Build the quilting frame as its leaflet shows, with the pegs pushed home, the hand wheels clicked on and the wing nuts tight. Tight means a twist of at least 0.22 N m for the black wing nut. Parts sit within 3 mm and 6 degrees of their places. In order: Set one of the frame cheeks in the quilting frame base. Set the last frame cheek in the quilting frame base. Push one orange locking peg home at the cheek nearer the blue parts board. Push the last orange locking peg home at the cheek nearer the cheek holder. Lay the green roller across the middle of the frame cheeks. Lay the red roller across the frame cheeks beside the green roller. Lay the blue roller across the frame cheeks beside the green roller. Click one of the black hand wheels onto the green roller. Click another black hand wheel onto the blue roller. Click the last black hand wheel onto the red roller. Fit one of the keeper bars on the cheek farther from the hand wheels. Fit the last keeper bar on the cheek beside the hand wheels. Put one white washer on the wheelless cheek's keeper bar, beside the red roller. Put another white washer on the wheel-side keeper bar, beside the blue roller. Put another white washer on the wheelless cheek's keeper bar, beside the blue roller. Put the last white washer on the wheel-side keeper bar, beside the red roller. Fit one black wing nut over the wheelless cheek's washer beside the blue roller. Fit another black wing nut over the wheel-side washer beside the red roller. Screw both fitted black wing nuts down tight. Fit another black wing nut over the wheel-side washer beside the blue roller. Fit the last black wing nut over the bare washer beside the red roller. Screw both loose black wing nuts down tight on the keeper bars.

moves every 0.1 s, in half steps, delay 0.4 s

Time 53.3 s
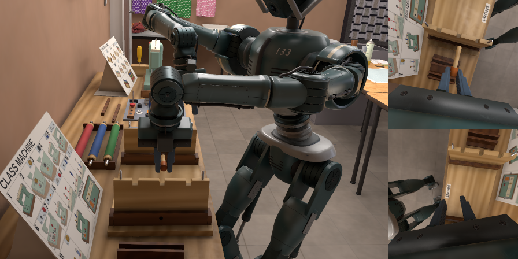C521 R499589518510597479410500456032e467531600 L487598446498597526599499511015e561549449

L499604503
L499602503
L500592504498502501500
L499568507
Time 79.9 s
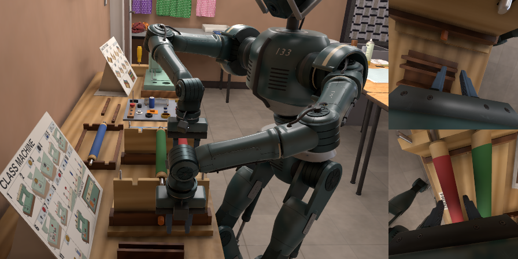C521 R498620506498600502400498491046e472545571 L497638446497596526600500510032e570568444

R420474571e481486592
R420482574e485494593
R418488575e490502588
R417492578502500499500e493508587
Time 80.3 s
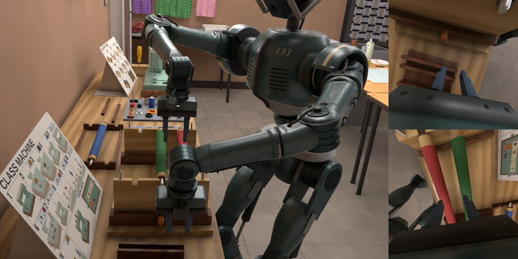C521 R488608515498600501400498491046e469538583 L497638446497596526600500510032e570568444

R416494576e498510582
R416498576500500500500e503510578
R418500575e506510572
R418500575e509510562
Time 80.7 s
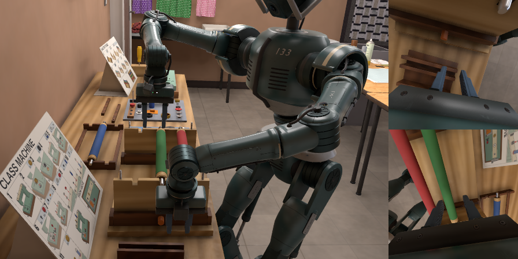C521 R471604531498600501400499491046e465537602 L497638446497596526600500510032e570568444

R418502575
R418512575
R418522575
R420536571
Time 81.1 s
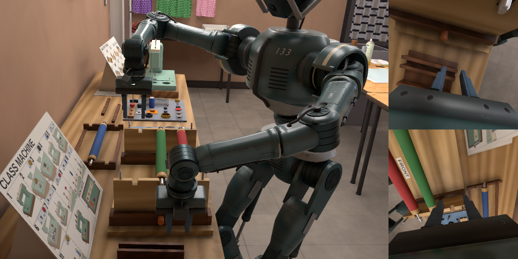C521 R453603548499600501400499491046e466539619 L497638446497596526600500510032e570568444

R427548566500500500500
R432564564
R436570558e501520506
R441572553e497524497
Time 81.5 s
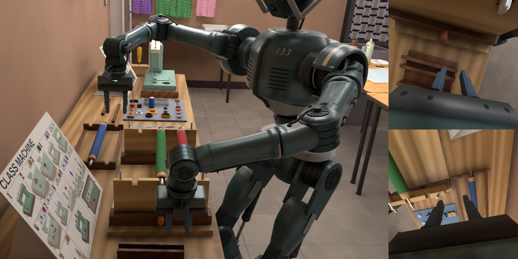C521 R436606564500600501400500491046e468543630 L497638446497597526600500510032e570568444

R444568550e494528492
R457556540
R470538527
R486516513
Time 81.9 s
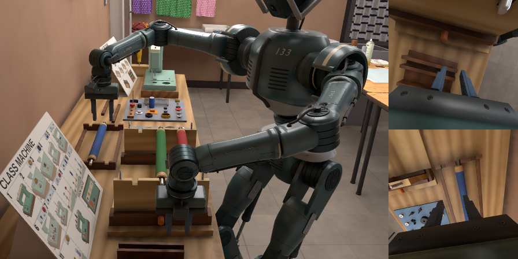C521 R422620577500600501400500491046e468548633 L497638446497597526600500510032e570568444

hold
R500500500
hold
hold
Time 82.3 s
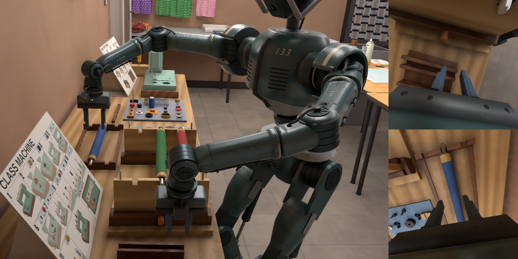C521 R414631585500600502400501491046e467553632 L497638446497597526600500510032e570568444

R502510499
R502526499
R500546500
R499560498
R500560500
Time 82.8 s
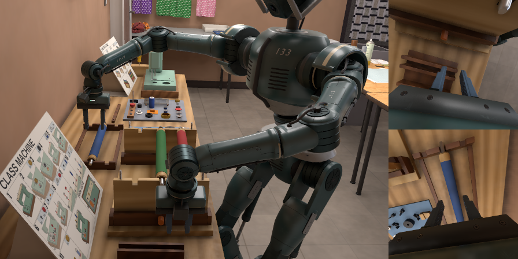C521 R414631585500600501400500491046e467554632 L497638446497597526600500510032e570568444

R500554500
R501546502500500500500
R500544500
R500536500
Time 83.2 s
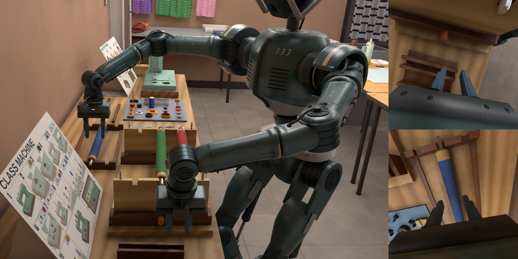C521 R414641584500600502400500491046e467557630 L497638446497597526600500510032e570568444

R500528500
R500514500
hold
R500500500
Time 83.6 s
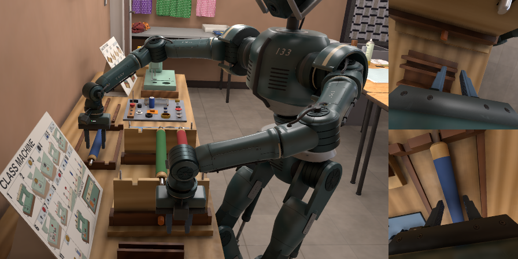C521 R414651585501600502400501491046e466562626 L497638446497597526600500510032e570568444

R500500500500500500460
R500500500500500500460
R500500500500500500460
R500500500500500500464
hold
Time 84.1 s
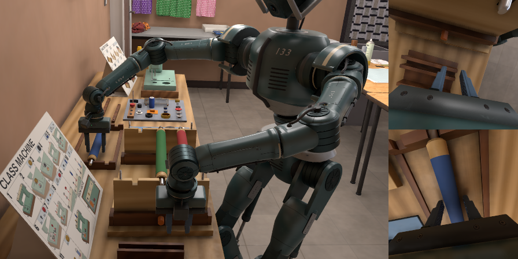C521 R414654585500600502400501491046e466564625 L497638446497597526600500510032e570568444

hold
hold
hold
R500482500
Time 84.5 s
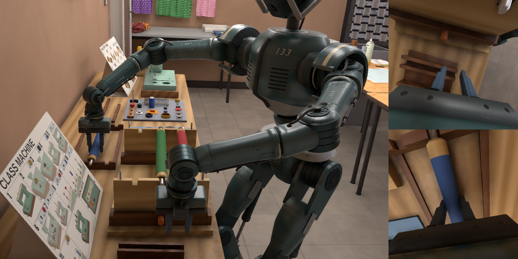C521 R414654585501600502400501491031e466564625 L497638446497597526600500510032e570568444

R500462500
R499436498
R504418494e501456517
R513408476
R526414460
R535418442
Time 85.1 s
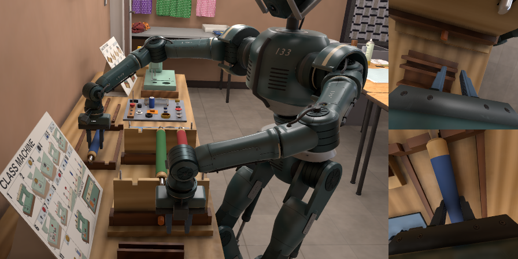C521 R414649585500600501400501491031e466562627 L497638446497597526600500510032e570568444

R540424433
R543424430
R545426429
R546428426
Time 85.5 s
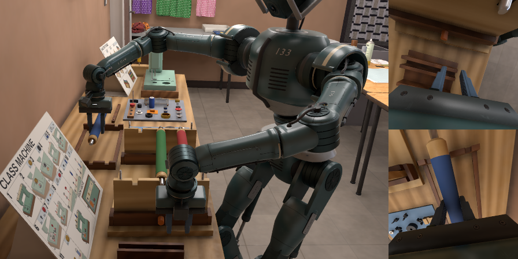C521 R418631579500600501400500491031e467554630 L497638446497596526600500510032e570568444

R545432425
R548442421e495468450
R552454417e496468443
R556470411
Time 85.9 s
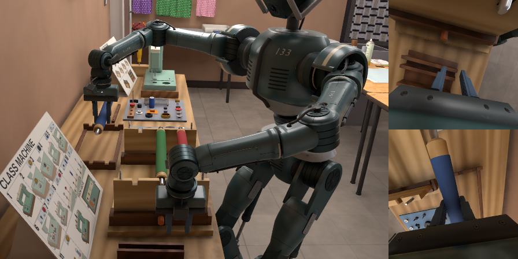C521 R427615564500600501400500491031e466547626 L497638446497597526600500510032e570568444

R557480408
R558492405
R556496406
R558498405500500500500
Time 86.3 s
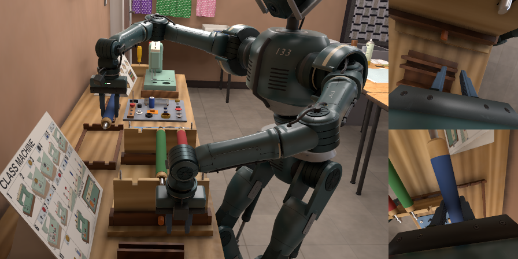C521 R437604547500600502400500491031e465541616 L497638446497597526600500510032e570568444

R558500405
R557510408
R553524414e521510416
R545544429e520518429
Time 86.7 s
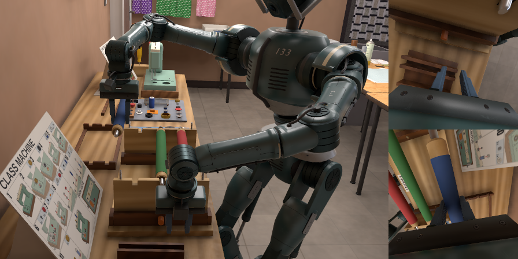C521 R449602526500600502400500491031e465539601 L497638446497597526600500510032e570568444

R533560447e516528444
R516558473e508530470 L500500500
R507544490e503522488
R500522500
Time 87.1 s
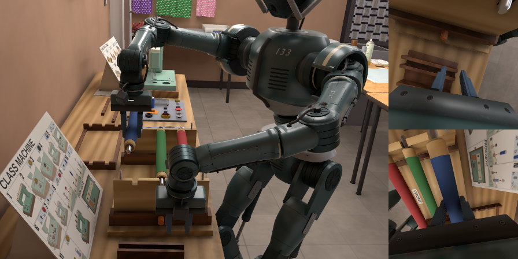C521 R461606507500600501400500491031e468541582 L497638446497597526600500510032e570568444

R501506502
hold
hold
hold
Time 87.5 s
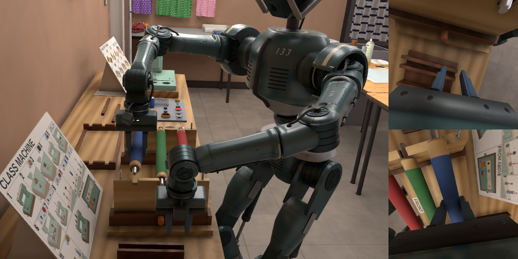C521 R464617502500600501400500491031e470546575 L497638446497597526600500510032e570568444

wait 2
R499508503
R500518504500502500500
R500522504
R499518503
R500516500
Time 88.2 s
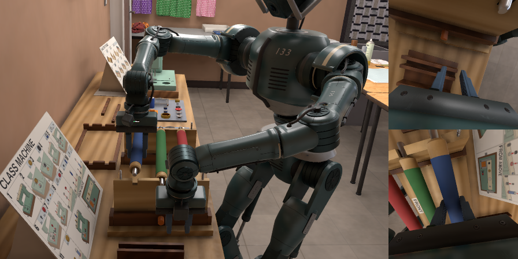C521 R464617502500600501400500491031e470547575 L497638446497597526600500510032e570568444

R500518500
R502516499
R500512500
hold
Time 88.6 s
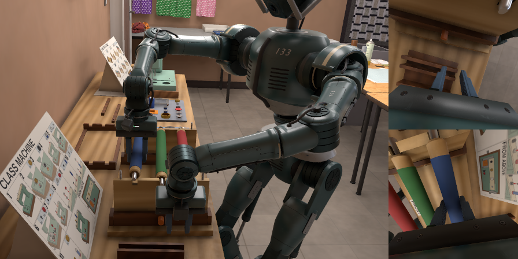C521 R464621503500600501400500492031e470549575 L497638446497597526600500510032e570568444

R500502500
hold
hold
R500504500497500499515
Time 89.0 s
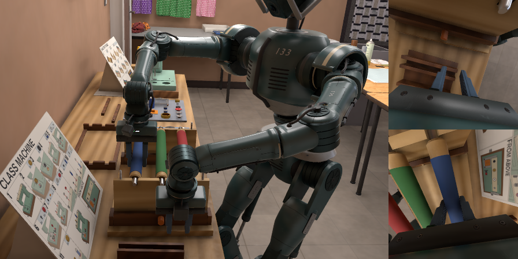C521 R464625503500600502400500491031e470551574 L497638446497597526600500510032e570568444

hold
hold
hold
hold
hold
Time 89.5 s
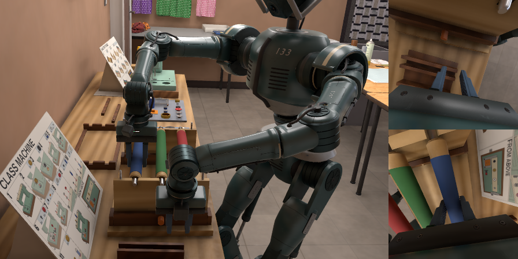C521 R464625503500600501400500491036e470551574 L497638446497597526600500510032e570568444

R500484500 L500484500
R500466500 L500464500
R500442500 L500434500
R500426500500500500510 L499410498
R499414498 L499398498
